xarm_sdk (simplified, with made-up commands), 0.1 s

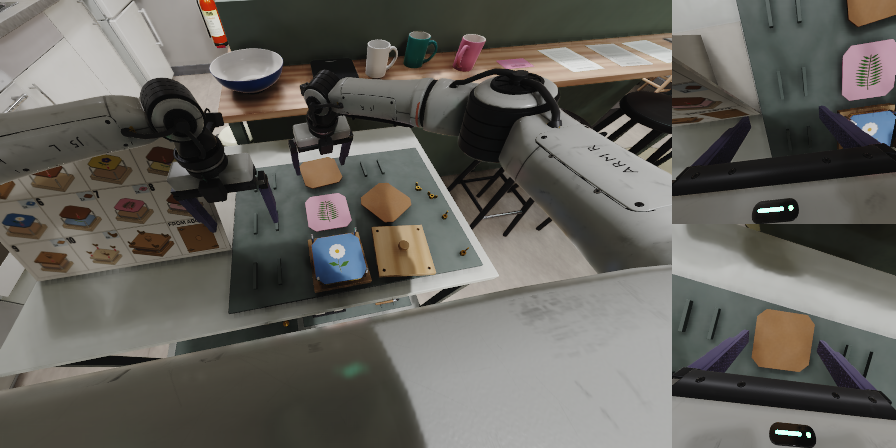R 654 -59 52, 29 4 -95, 14 -99 0, 128. L 453 142 101, 0 -1 -100, 0 -100 1, 128. Base. Head -10 57. Camera 138 -13 526, 53 -10 -84, -18 -98 0
right.set_servo_cartesian([654.2, -59.3, 51.6, 179.9, -17.3, 7.9])
right.set_gripper_position(850)
left.set_servo_cartesian([452.7, 142.4, 100.9, 179.7, 0.2, 0.1])
left.set_gripper_position(850)
base.move(0.0, 0.0, 0.0)
head.move(-10.5, 57.4)

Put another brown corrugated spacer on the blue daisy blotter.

right.set_servo_cartesian([653.4, -59.8, 34.4, 179.9, -17.3, 7.9])
left.set_servo_cartesian([452.7, 142.2, 101.0, 179.6, 0.2, 0.1])
base.move(-0.1, 0.0, 0.0)
head.move(-10.4, 57.3)
